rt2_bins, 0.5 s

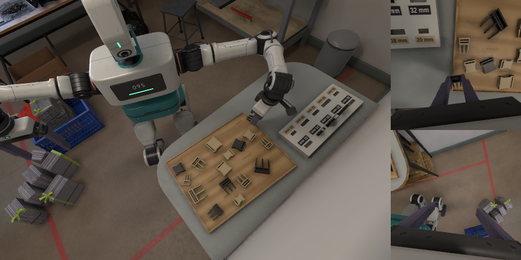R 330 -350 232, 0 0 -100, 0 -100 0, 128. L 329 439 68, -13 -10 -99, 54 -84 1, 32. Base. Camera 746 157 833, -50 2 -87, 23 97 -11

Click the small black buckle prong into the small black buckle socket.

0 128 128 128 128 128 128 0 150 177 144 166 67 116 255 128 128 128
